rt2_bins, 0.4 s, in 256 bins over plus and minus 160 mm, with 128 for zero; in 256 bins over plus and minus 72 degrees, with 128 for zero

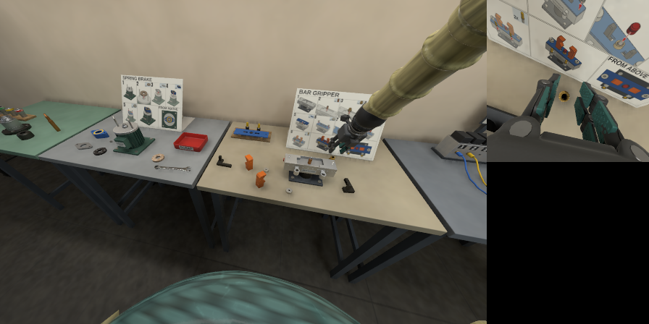R 821 -254 83, 44 7 -90, 13 -99 -1, 38. Base. Camera 132 19 532, 72 18 -67, 24 -97 0

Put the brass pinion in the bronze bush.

0 129 128 118 128 128 128 168 128 128 128
